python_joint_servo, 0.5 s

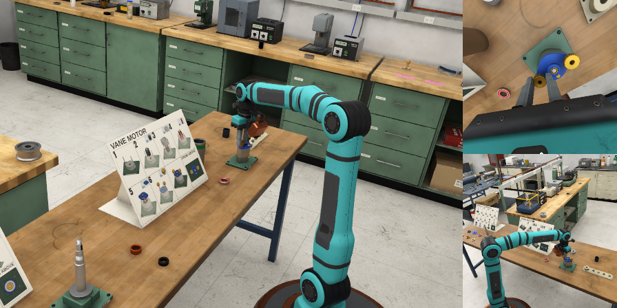R joints 49 3 102 0 75 169, 469 -467 113, 0 0 -100, -61 -79 0, 25. Camera 267 1308 924, 12 -89 -44, -98 -18 11
arm.servo_j([0.853, 0.049, 1.773, -0.001, 1.314, 2.942])
arm.gripper.move(0.025)

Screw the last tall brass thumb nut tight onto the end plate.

arm.servo_j([0.857, 0.050, 1.771, 0.009, 1.320, 2.694])
arm.gripper.move(0.035)
